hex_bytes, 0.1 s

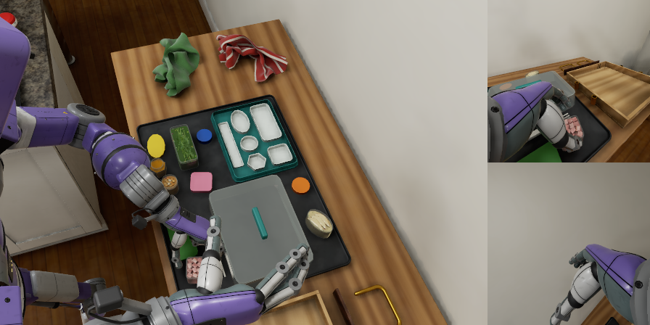R 36 520 208, 37 13 92, 93 -7 -37, 96, tips 15 -12 123, 21 106 124, 4 106 125, -13 107 122. L -73 957 325, 3 85 -52, -100 0 -6, 62, tips 15 -8 124, 24 -85 125, 7 -85 125, -10 -41 66. Base. Camera 1897, 3 85 53, 100 -4 0

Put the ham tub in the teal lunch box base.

8008008008008008000008008008008008008008008008008008008007FB8028057F97FA808591800800800800800800800800800800800800800800800
